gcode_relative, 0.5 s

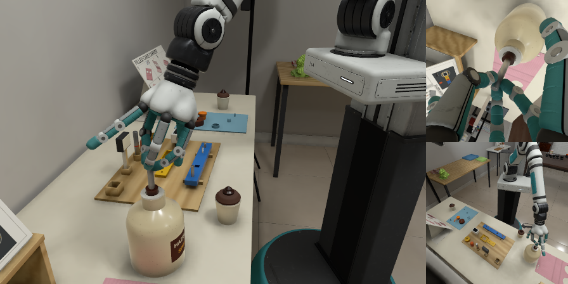R 653 299 237, 40 20 -89, -47 89 -1, 7, tips 0 -11 146, 89 -28 145, 7 10 146, -7 9 146, -100 -32 140. Base. Camera 643 821 519, -18 -88 -43, -98 20 1

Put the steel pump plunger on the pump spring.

G91 G1 X0.3 Y-0.3 Z-27.6 A0.5 B-0.2 C-0.8 S0.0
M100 (thumb) 0.0 -11.3 7.7
M100 (middle) 6.2 8.9 7.0
M100 (ring) -6.1 8.1 6.0
